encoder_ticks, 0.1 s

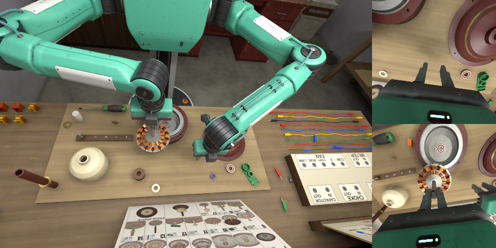R joints 95 24 -86 97 -85 95 -106, 573 -45 195, 0 0 -100, 0 100 0, 15. L joints 96 31 -106 89 96 -77 58, 643 146 79, 0 0 -100, -2 100 0, 34. Torso joints 576. Base. Camera 848 -26 694, -49 16 -86, 6 99 15
3130,2318,1067,3152,1079,3129,841,15,3144,2398,843,3060,3135,1171,2707,34,576,0,0,2048

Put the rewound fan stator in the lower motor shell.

3133,2304,1074,3231,1090,3127,933,0,3128,2397,843,2974,3138,1173,2625,34,577,0,0,2048
